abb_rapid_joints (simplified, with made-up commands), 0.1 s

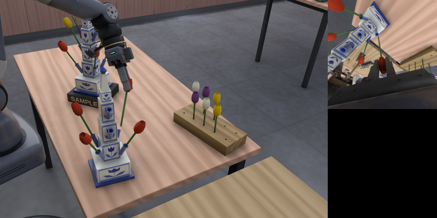R joints 10 21 99 -38 63 54, 417 -191 250, -7 -55 -83, 69 57 -44, 19. Torso joints 527. Base. Camera -129 -887 759, 59 58 -56, 72 -70 3
MoveAbsJ [10.5,21.3,99.3,-38.3,63.3,53.7], v10, fine, tool0;
g_MoveTo 19.2;
Set_torso [527.4];
Set_base [0.0,0.0,0.0];

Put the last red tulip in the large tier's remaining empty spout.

MoveAbsJ [10.8,21.6,99.0,-37.6,63.7,53.2], v30, fine, tool0;
g_MoveTo 15.2;
Set_base [-0.2,-0.1,0.0];
